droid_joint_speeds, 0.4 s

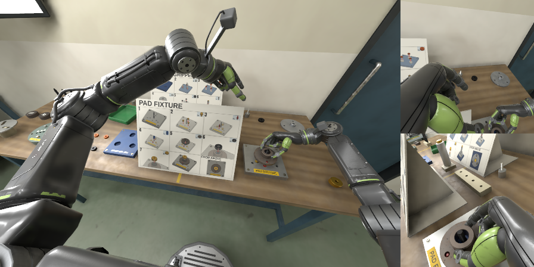R joints 51 38 -35 60 108 -88 -18, 516 -213 970, -52 55 -65, 74 68 -1, 23, tips 15 21 124, 15 72 125, 7 45 62, -10 43 56, -22 42 51. L joints 92 29 -65 102 69 -65 92, 523 -46 1234, 0 -73 -69, -100 -1 0, 40, tips 15 -9 124, 15 -85 125, 6 -43 74, -10 -40 66, -22 -39 59. Torso joints 457. Base. Head 10 44. Camera 107 13 1430, 71 13 -69, 17 -98 0

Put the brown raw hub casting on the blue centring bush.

[-0.01, -0.01, 0.00, -0.02, -0.01, 0.01, -0.03, 0.92, 0.000, 0.000, 0.000, 0.000, 0.000, 0.000, 0.000, 0.000, 0.000, 0.000, 0.000, 0.000, 0.000, 0.000, 0.000, 0.00, 0.00, 0.00, 0.00, 0.00, 0.00, 0.00, 0.58, 0.000, 0.000, 0.000, 0.000, 0.000, 0.000, 0.000, 0.000, 0.000, 0.000, 0.000, 0.000, 0.000, 0.000, 0.000, 0.000, 0.000, 0.000, 0.000, 0.00, 0.00]
